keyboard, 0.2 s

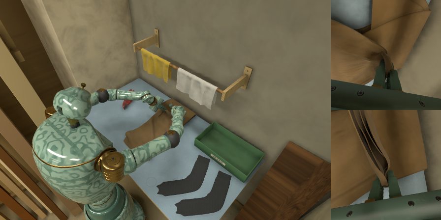R 78 1082 988, 8 88 48, 65 -41 64, 11. L -32 1051 1067, 59 78 18, 58 -58 57, 6. Base. Camera 1158, -2 70 71, 100 2 0

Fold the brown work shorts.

R> x6 L> x2
